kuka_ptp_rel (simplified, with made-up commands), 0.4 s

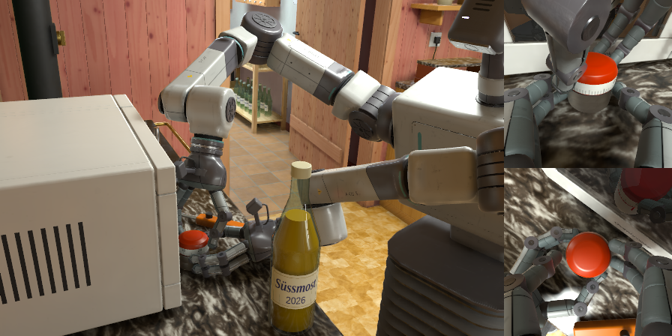R joints -14 121 29 108 -67 52 -80, 610 -272 57, 34 21 -92, 39 -92 -6, 58, tips 0 -41 146, 12 33 147, -12 34 147. L joints 125 -9 -113 97 -164 63 24, 604 -262 24, 81 -54 -22, -55 -83 1, 53, tips 0 38 146, 12 -33 147, -12 -33 147. Torso joints 118. Camera 995 346 496, -59 -71 -39, -77 64 2

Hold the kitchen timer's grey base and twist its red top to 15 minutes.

R: PTP_REL {A1 -0.05, A2 0.00, A3 0.02, A4 -0.07, A5 0.04, A6 0.00, A7 -0.07}
R: GRIP(35.9)
R: SET_thumb({thumb_x 0.0, thumb_y 10.4, thumb_z -1.8})
R: SET_index({index_x 0.0, index_y -6.8, index_z -1.8})
R: SET_middle({middle_x 0.0, middle_y -7.0, middle_z -1.8})
L: PTP_REL {A1 -0.06, A2 0.01, A3 -0.01, A4 -0.08, A5 -0.02, A6 -0.06, A7 -0.04}
L: GRIP(36.0)
L: SET_thumb({thumb_x 0.0, thumb_y -18.8, thumb_z -6.8})
L: SET_index({index_x 0.0, index_y 21.6, index_z -6.3})
L: SET_middle({middle_x 0.0, middle_y 19.7, middle_z -5.6})
